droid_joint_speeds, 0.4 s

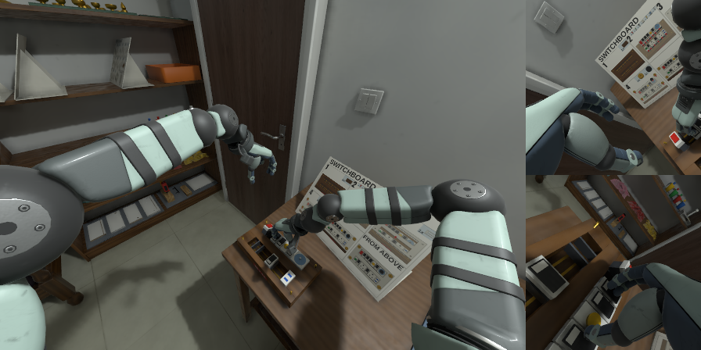R joints 122 49 45 119 37 12 -53, 478 -189 852, -5 -2 -100, 90 44 -6, 53, tips 13 6 104, 20 72 105, 5 72 105, -8 33 55. L joints 140 -8 42 62 3 -49 -35, 533 -126 1116, 0 -1 -100, -43 90 -1, 54, tips 12 -6 105, 20 -73 105, 5 -72 106, -8 -34 55. Torso joints 664. Base. Camera 133 -23 1414, 79 -21 -58, -26 -97 0

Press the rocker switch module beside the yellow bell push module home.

[0.16, 0.10, 0.08, -0.14, 0.00, -0.40, 0.02, 0.42, -0.001, 0.013, 0.000, -0.001, -0.024, 0.000, 0.001, -0.027, -0.004, 0.000, 0.000, 0.000, 0.04, 0.02, 0.01, 0.07, 0.00, 0.03, 0.01, 0.33, 0.000, 0.000, 0.000, 0.000, 0.000, 0.000, 0.000, 0.000, 0.000, 0.000, 0.000, 0.000, 0.001, 0.000, 0.000, 0.000]
